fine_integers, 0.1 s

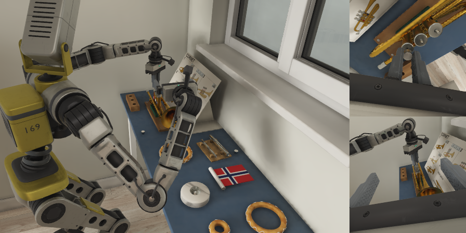R 397 -206 348, 42 91 -7, 91 -42 2, 110. L 576 139 161, 0 0 -100, -95 -32 0, 16. Base. Camera -200 -924 763, 56 65 -52, 77 -64 2
39732,-20608,34836,-15790,-10344,-14865,11000,57557,13882,16117,-25546,18272,2,1559,0,0,0

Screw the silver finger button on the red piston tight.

39754,-20606,34811,-15791,-10343,-14865,11000,57527,13893,16120,-20367,23909,-1,0,1,-4,-2
